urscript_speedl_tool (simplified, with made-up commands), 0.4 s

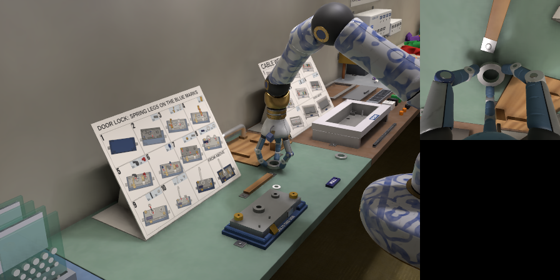R 192 583 1306, 0 100 1, -66 0 75, 44, tips 0 -29 147, 27 16 146, -26 15 146. Base. Camera 1426, -1 36 93, 100 2 0

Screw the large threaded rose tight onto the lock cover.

speedl(in_tool([0.116, -0.076, -0.064, 0.00, 0.00, -1.46]), a=5)
rq_move(202)
set_thumb([0.000, 0.000, 0.000])
set_index([0.000, 0.000, 0.000])
set_middle([0.000, 0.000, 0.000])
set_base([0.000, 0.000, 0.000])
